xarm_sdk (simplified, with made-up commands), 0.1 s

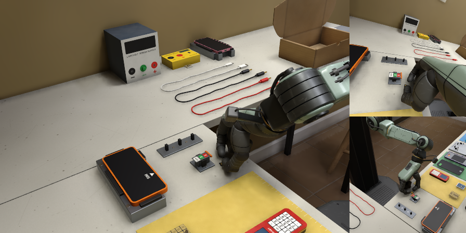R 571 -116 4, 29 -10 -95, -34 -94 -1, 4, tips 22 40 129, 24 73 130, 8 53 90, -14 49 80. Camera 893 336 461, -36 -77 -52, -89 46 -6
arm.set_servo_cartesian([571.3, -115.7, 3.8, -179.4, -18.1, -20.1])
arm.set_gripper_position(29)
arm.move_thumb(22.1, 40.1, 128.7)
arm.move_index(23.9, 73.3, 130.2)
arm.move_middle(8.4, 52.9, 89.6)
arm.move_ring(-13.6, 48.8, 80.0)

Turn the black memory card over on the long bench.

arm.set_servo_cartesian([571.4, -115.6, -2.8, -179.3, -18.1, -20.1])
arm.set_gripper_position(30)
arm.move_thumb(22.1, 39.5, 128.7)
arm.move_index(23.8, 73.4, 130.2)
arm.move_middle(8.4, 52.9, 89.7)
arm.move_ring(-13.6, 48.8, 79.2)
